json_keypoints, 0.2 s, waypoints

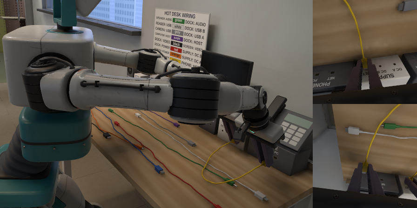R 659 -181 841, 47 19 -86, -37 93 0, 15. L 667 28 810, 46 18 -87, -37 93 0, 15. Base. Camera 131 -857 1284, 23 91 -34, 97 -22 6
{"right": {"points": [603.1, -203.2, 945.0, 665.9, -196.8, 841.5, 652.8, -164.5, 841.4]}, "left": {"points": [611.1, 5.9, 914.0, 660.3, 43.8, 809.8, 673.2, 11.5, 810.0]}, "base": [0.0, 0.0, 0.000]}

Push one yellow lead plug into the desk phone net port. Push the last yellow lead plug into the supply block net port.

{"right": {"points": [603.2, -203.3, 944.6, 663.4, -189.9, 841.1, 655.9, -171.3, 841.1]}, "left": {"points": [622.4, 10.7, 913.2, 675.4, 42.5, 809.8, 682.8, 23.9, 809.9]}, "base": [-0.2, 0.0, 0.000]}
